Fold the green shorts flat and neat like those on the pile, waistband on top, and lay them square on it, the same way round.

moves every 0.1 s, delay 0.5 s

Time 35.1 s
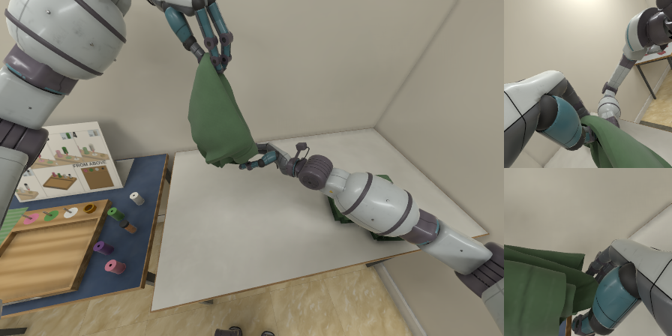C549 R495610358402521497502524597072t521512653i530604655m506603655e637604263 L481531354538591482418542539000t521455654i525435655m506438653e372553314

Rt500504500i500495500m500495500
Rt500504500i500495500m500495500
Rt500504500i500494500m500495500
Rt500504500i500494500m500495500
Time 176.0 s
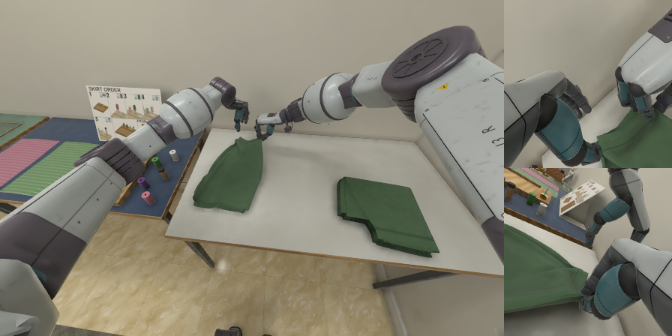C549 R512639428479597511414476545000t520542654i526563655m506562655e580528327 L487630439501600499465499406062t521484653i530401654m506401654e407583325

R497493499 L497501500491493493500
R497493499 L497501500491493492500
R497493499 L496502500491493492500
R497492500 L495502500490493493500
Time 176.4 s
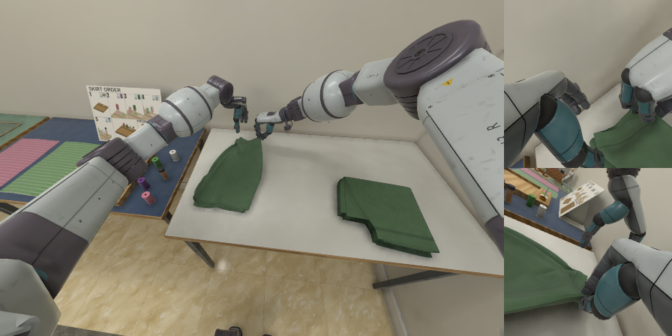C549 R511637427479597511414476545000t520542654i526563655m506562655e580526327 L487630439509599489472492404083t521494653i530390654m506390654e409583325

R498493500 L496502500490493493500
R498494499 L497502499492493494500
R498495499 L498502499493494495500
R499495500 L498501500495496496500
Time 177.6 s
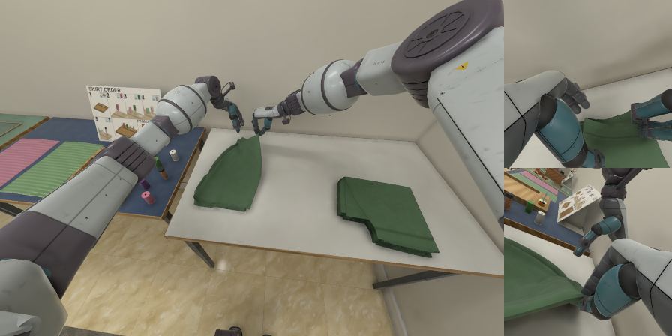C549 R508630427479597511414476545000t520542654i526563655m506562655e580521327 L484631437539585465490466407084t521494653i530390654m506389654e414583327

L502504500501504497500
L504506500501506496500
L505508499501508494500
L506510500502510492500
L507512500503512491500
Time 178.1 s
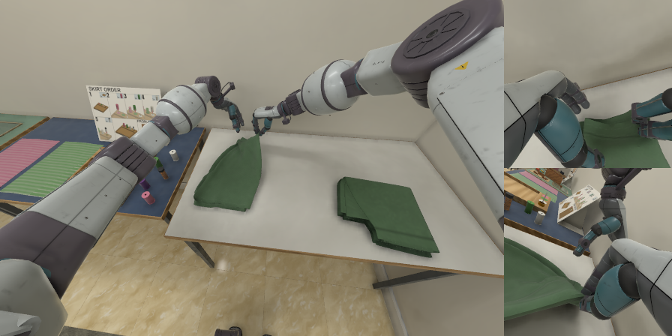C549 R508630427479597511414476545000t520542654i526563655m506562655e580521327 L484631437539585465489466407083t521494653i530390654m506390654e414583327

L507512499502512491500
L507512499502511492500
L507512500502511492500
L506511500502511492500
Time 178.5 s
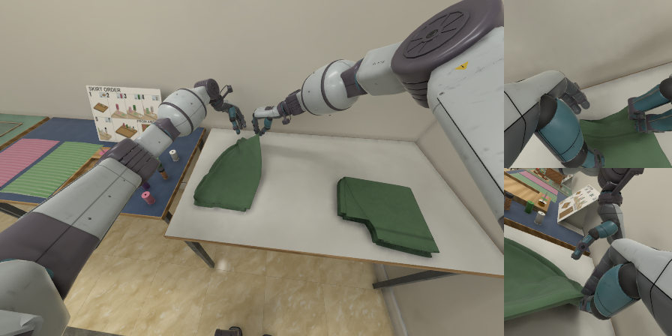C549 R508630427479597511414476545000t520542654i526563655m506562655e580521327 L486635437542582461475470408083t521494653i530391654m506390654e417585327

L506510500502510493500
L505508500501508494500
L504506500501506496500
L503502499
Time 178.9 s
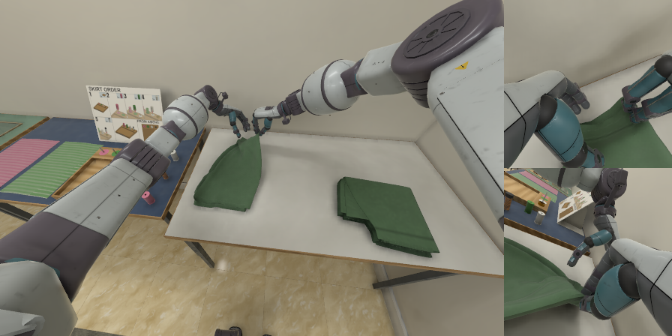C549 R508630427479597511414476545000t520542654i526563655m506562655e580520327 L490640437545578456455477414083t521494653i530391654m506390654e426586329

R500499500 L501501499500501500500
hold
R500499500
hold
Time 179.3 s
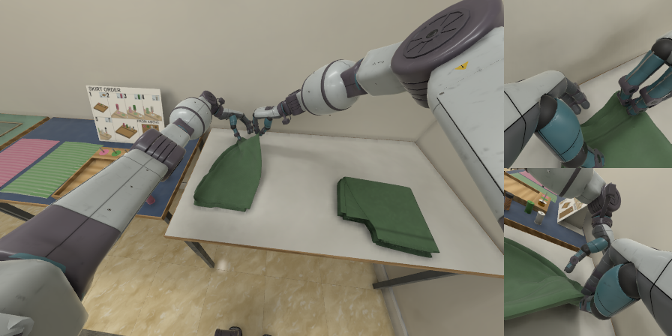C549 R508630427479597511414476545000t520542654i526563655m506562655e580520327 L492643437547574452443485420083t521494653i530391654m506390654e438579333

hold
hold
hold
L501501500
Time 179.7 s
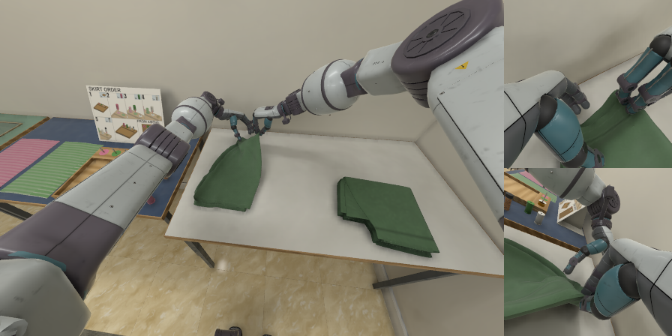C549 R508630427479597511414476545000t520542654i526563655m506562655e580520327 L492643436547574452442485420083t521494653i530391654m506390654e439578334

L502503500
L504506500
L505508499
L508509498
L509510497
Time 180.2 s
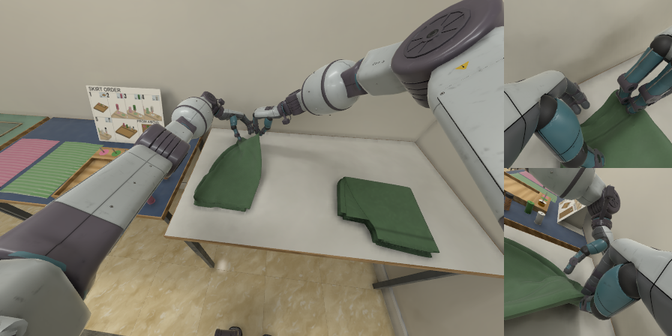C549 R508630427479597511414476545000t520542654i526563655m506562655e580520327 L492644436546574452442485420083t521494653i530391654m506390654e439578334

L509510497
L508510497
L508509496
L507507495
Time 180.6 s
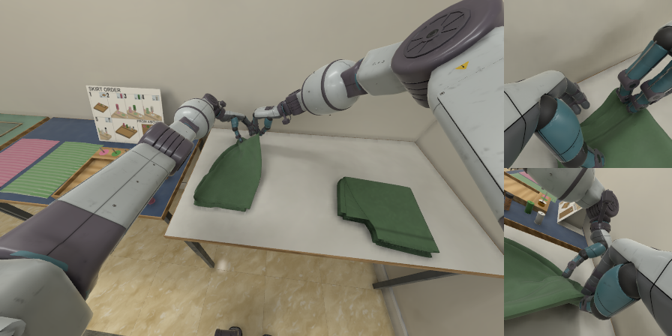C549 R508630427479597511414476545000t520542654i526563655m506562655e580520327 L494647436547574452442485420083t521494653i530391654m506390654e443577334

L505504496
L502502497
hold
hold
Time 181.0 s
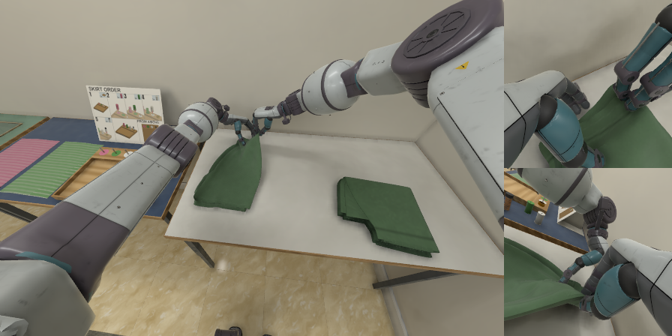C549 R508630427479597511414476545000t520542654i526563655m506562655e580520327 L498651434546574452442484420083t521494653i530391654m506390654e444580333

L501500500
hold
hold
hold
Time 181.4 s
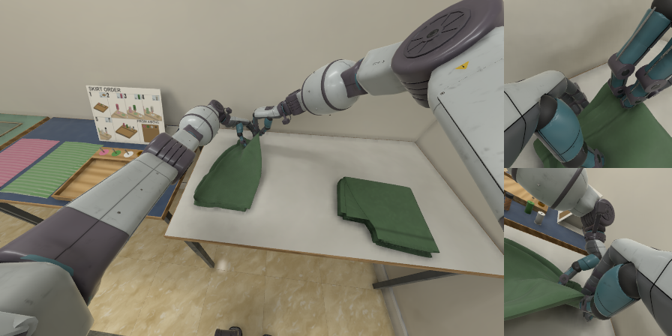C549 R508630427479597511414476545000t520542654i526563655m506562655e580520327 L499652433546574452442484420083t521494653i530391654m506390654e442584331

hold
L500499500
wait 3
Lt500495500i500505500m500503500
Lt500492500i500508500m500507500
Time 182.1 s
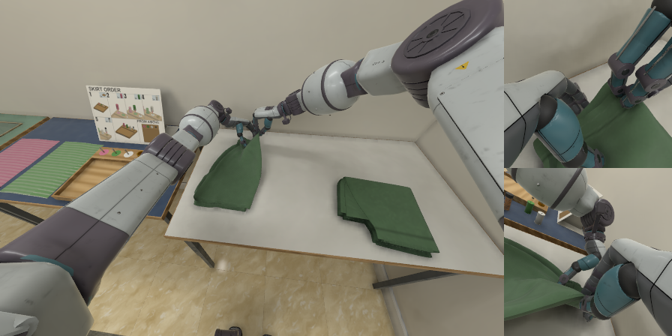C549 R508630427479597511414476545000t520542654i526563655m506562655e580520327 L500652433547574452442485420083t521494653i530391654m506390654e442584331

Lt500489500i500511500m500510500
Lt500489500i500511500m500511500
Lt500489500i500511500m500511500
Lt500491500i500505500m500506500
Lt500498500i500504500m500505500
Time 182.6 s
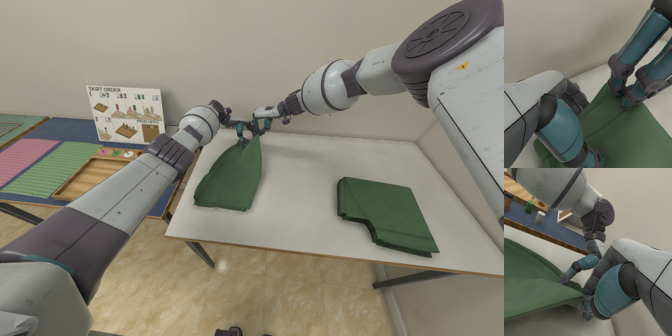C549 R508630427479597511414476545000t520542654i526563655m506562655e580520327 L500652433546574452442485420075t521490653i530395654m506393654e442584331

Lt500498500i500503500m500504500
Li500502500m500501500
Lt501487498i500508499m500504499
Lt502478495i500514497m500507498
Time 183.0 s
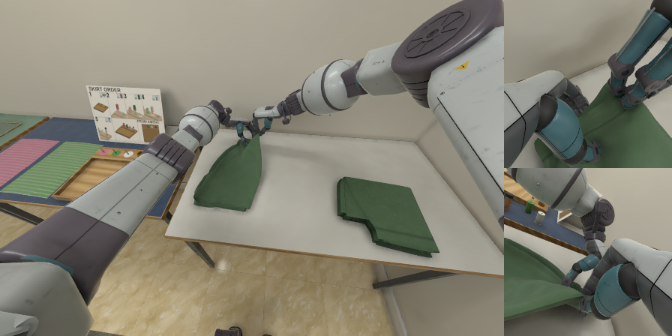C549 R508630427479597511414476545000t520542654i526563655m506562655e580520327 L500652433546574452442485420049t521477653i530408654m506406654e442584331

Lt502480495i500513497m500508498
L500500499t500491498i500506499
Lt499502502i500500501m500503501
L499500499t499507503i500497502m500501501
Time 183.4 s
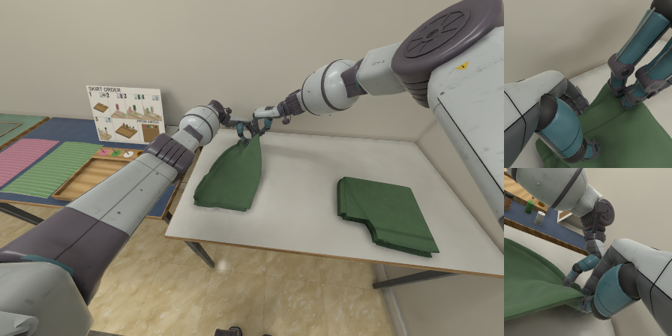C549 R508630427479597511414476545000t520542654i526563655m506562655e580520327 L500652433546574452442485420042t521473653i529411654m506409654e442584331

Lm500501501
L499500499i500500501m500502501
Lt500503501
L500500499i500500501m500501500
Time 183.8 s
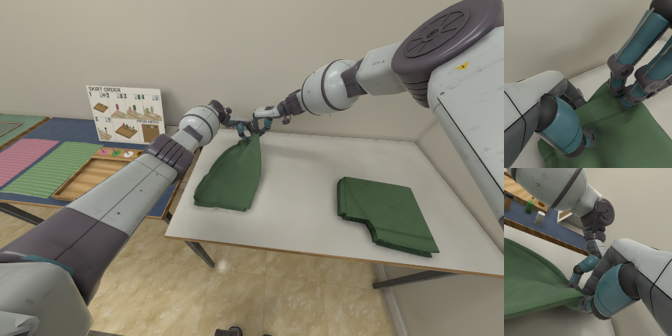C549 R508630427479597511414476545000t520542654i526563655m506562655e580520327 L500652433546574452442485420017t523457650i529422652m506417653e441585331

Lm500501500
L499500499
Lt500501501
hold
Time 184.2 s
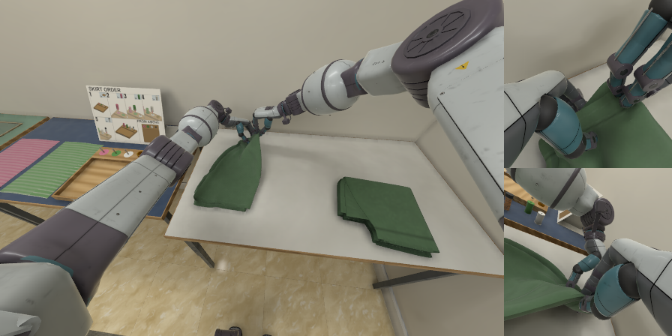C549 R508630427479597511414476545000t520542654i526563655m506562655e580520327 L499652433546574452442485420023t522463652i529420654m506418654e440585331

hold
Li500501500m500501500
Lt500494499i500505499m500503499
Lt501485496i500510497m500506498
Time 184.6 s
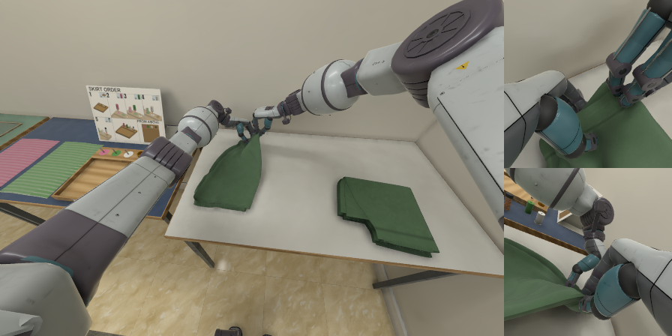C549 R508630427479597511414476545000t520542654i526563655m506562655e580520327 L499652432546574452442485420025t522464653i529419655m506419655e439586330

Lt502477493i500515495m500508497
Lt502479493i500514496m500508498
Li500510497
L500499501t501487495m500504499
Lt501486495i500511496m500504499
Lt502485495i500512496m500505499
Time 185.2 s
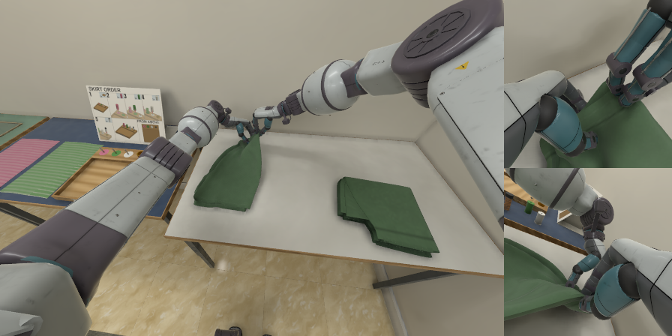C549 R508630427479597511414476545000t520542654i526563655m506562655e580520327 L499652432546574452442485420010t522455651i529427653m506423653e439586330

L499500500
Lt502485494i499514495m500505498
L499500501t501484494
L499500501
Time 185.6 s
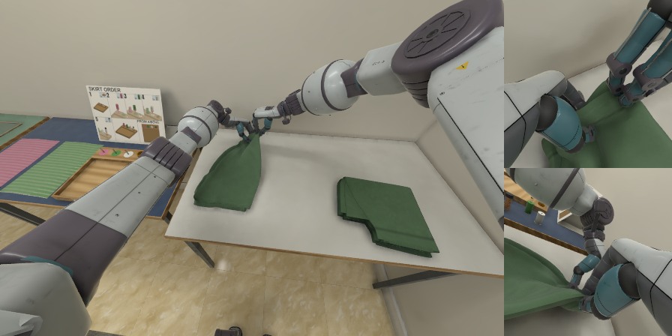C549 R508630427479597511414476545000t520542654i526563655m506562655e580520327 L499652433547574452442485420001t522450650i530429653m506428652e440586331

Lm501505499
Li499515495
Lt502483494
Lm500505498
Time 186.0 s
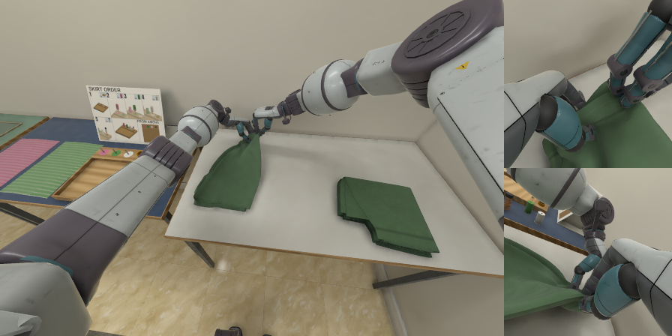C549 R508630427479597511414476545000t520542654i526563655m506562655e580520327 L499652433547574452442485420000t523450650i530429653m506430652e440585331

Lt502481493i500515494m500505498
Li500516494
Lm500506498
R501500500
R503502500
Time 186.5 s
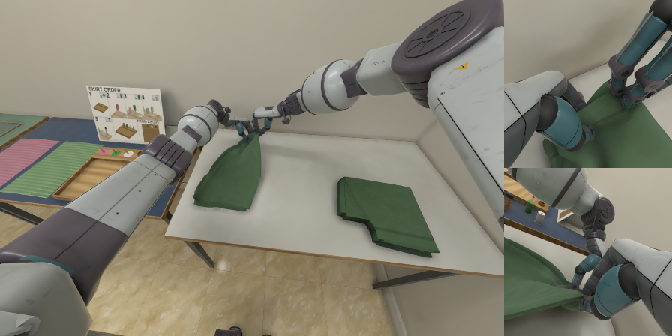C549 R508630427479597511414476545000t520542654i526563655m506562655e580520327 L499652433547574452442485420000t522450651i530429654m506431653e440585331

R507506500
R512510499 L500500500i500516494
R514512499
R515513499
R512511499 Lt502480493i498516494
R508507500
R505503500 Lt502480492m501506497
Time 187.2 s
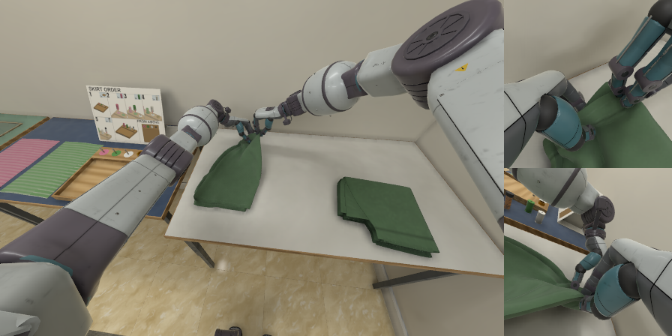C549 R510632427479597511414476545000t520542654i526563655m506562655e581522327 L499652433547574452442485420000t522450651i530430654m506432653e440585331

Lt503480492i500518493m501507497
R501500500 Li500518493
hold
L499500500
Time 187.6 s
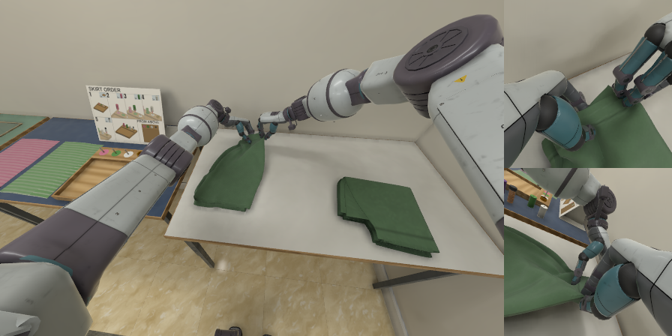C549 R516637426478597511414476545000t520542654i526563654m506562655e584526326 L499652433546574452442485420000t522450652i530430655m506432653e440585331

R501500500t504529489i503481492m501490494
Rt503516494i503492497m500501498
R502500500t501494499i503518502m500518500
R504500500t500480500i501526501m500525501
R504500499t500476500i501529499m500528500
R504500499t500484500i500518498m500514499
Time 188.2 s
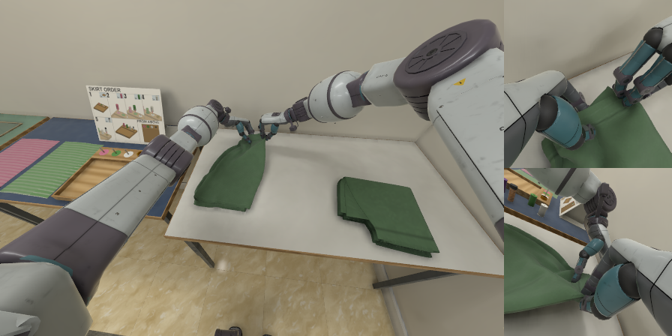C549 R517638426478597511414476545000t520542654i526563655m506563655e584527326 L499651433546574452442485420000t522450652i530430655m506432653e440585331

R503500499t500495500i500507499m500506499
R503500500
Rt500501500
hold
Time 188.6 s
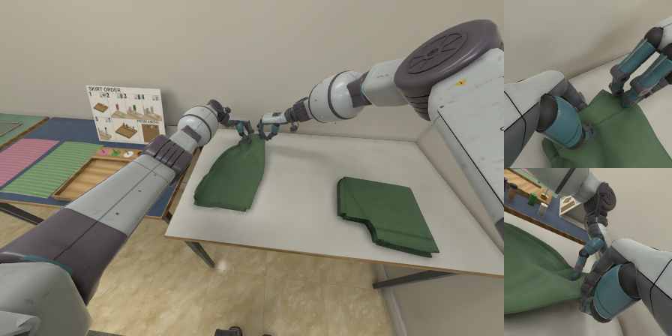C549 R518638426479597511414476545030t522532654i530582656m506583656e585526326 L498652433546574452442485420000t522450652i530430655m506432653e440585331

hold
hold
R503497499500501501500t500498500i500502500m500502500
R506492498500502501500t500494500i500505500m500506500
